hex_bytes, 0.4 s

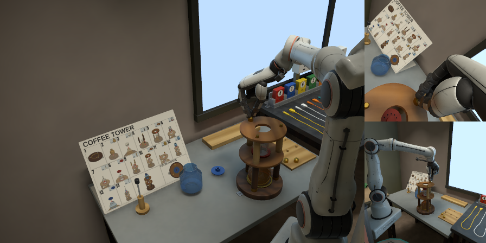R 225 619 1058, 0 100 0, -85 0 53, 0, tips 21 62 176, 34 74 178, 8 75 177, -14 60 82, -31 58 75. Base. Camera 935, -4 52 85, 100 7 0

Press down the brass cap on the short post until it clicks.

71C73161180B805862D457F36C782180A8E28048098E08118037D98808087E486C800800800
